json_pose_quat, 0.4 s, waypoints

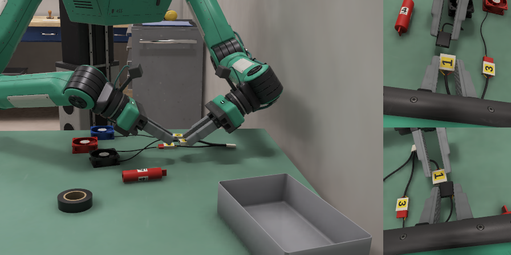R 488 -254 62, 50 66 -56, 79 -61 -1, 20. L 513 -201 53, -48 -67 -57, -82 58 0, 23. Base. Camera 1173 -978 394, -62 73 -30, 76 65 2
{"right": {"position": [0.488, -0.254, 0.062], "rotation": [0.209, -0.794, -0.388, -0.420], "gripper": 0.020}, "left": {"position": [0.513, -0.201, 0.053], "rotation": [0.412, 0.406, -0.787, 0.213], "gripper": 0.023}, "base": [0.000, 0.000, 0.000]}

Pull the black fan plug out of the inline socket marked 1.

{"right": {"position": [0.490, -0.275, 0.030], "rotation": [0.166, -0.835, -0.368, -0.373], "gripper": 0.000}, "left": {"position": [0.509, -0.207, 0.017], "rotation": [0.410, 0.407, -0.787, 0.215], "gripper": 0.000}}
